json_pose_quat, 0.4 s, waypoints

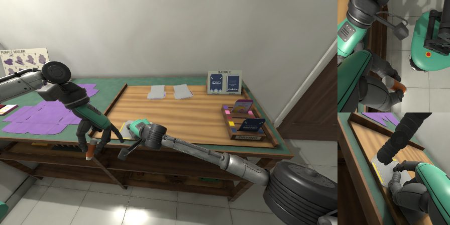R 459 295 756, 17 27 -95, 52 79 32, 0, tips 33 78 95, 29 111 121, 6 40 64, -10 37 59, -22 37 55. L 304 336 890, -58 21 -79, -48 70 53, 12, tips 16 -32 124, 21 -59 127, 4 -58 126, -16 -136 106, -20 -37 55. Base. Head 18 29. Camera 190 28 1203, 69 27 -67, 30 -95 -7
{"right": {"position": [0.459, 0.295, 0.756], "rotation": [0.046, 0.285, 0.945, 0.154], "gripper": 0.000, "thumb": [0.033, 0.078, 0.095], "index": [0.029, 0.111, 0.121], "middle": [0.006, 0.040, 0.064], "ring": [-0.010, 0.037, 0.059], "little": [-0.022, 0.037, 0.055]}, "left": {"position": [0.304, 0.336, 0.890], "rotation": [0.250, 0.327, -0.887, -0.208], "gripper": 0.012, "thumb": [0.016, -0.032, 0.124], "index": [0.021, -0.059, 0.127], "middle": [0.004, -0.058, 0.126], "ring": [-0.016, -0.136, 0.106], "little": [-0.020, -0.037, 0.055]}, "base": [0.000, 0.000, 0.000], "head": [0.315, 0.511]}

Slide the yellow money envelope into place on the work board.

{"right": {"position": [0.466, 0.258, 0.754], "rotation": [0.041, 0.285, 0.948, 0.138], "thumb": [0.033, 0.079, 0.094], "index": [0.029, 0.110, 0.121], "ring": [-0.010, 0.038, 0.059], "little": [-0.022, 0.037, 0.054]}, "left": {"position": [0.332, 0.336, 0.888], "rotation": [0.233, 0.277, -0.903, -0.230], "gripper": 0.000, "thumb": [0.017, -0.043, 0.121], "index": [0.021, -0.051, 0.124], "middle": [0.004, -0.053, 0.123]}}
